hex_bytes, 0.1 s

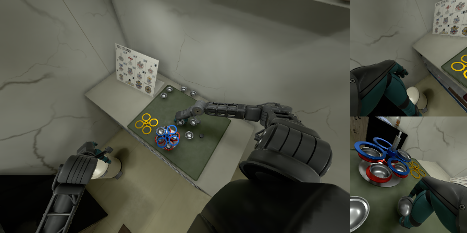R 39 796 358, -2 100 0, -100 -2 6, 34, tips 15 12 125, 14 80 126, 6 44 74, -10 40 66. L -346 566 95, 0 100 0, 76 0 -65, 96, tips 15 12 123, 21 -106 124, 4 -106 125, -13 -107 122. Base. Camera 1673, 0 89 45, 100 0 0

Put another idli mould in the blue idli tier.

7FE8027D7800800800CD480B8217FA80C7D97FA8008008008008007F3800800800800800800000800800800800800800800800800800800800800800800
